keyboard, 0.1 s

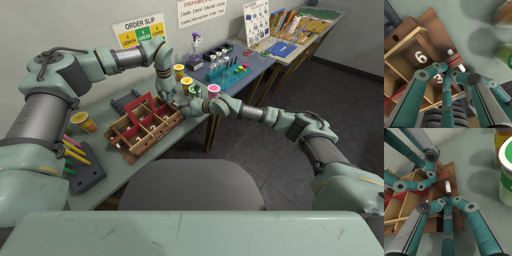R -57 476 469, -78 48 41, 60 77 23, 0, tips 0 -6 147, 6 4 148, -8 4 147. L -115 442 484, -2 100 4, 69 -1 72, 5, tips 0 6 146, 18 1 149, -5 -6 146. Base. Head 0 54. Camera 512, 0 81 59, 100 0 0

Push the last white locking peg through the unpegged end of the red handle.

R> a2 f1 w1 L> x5
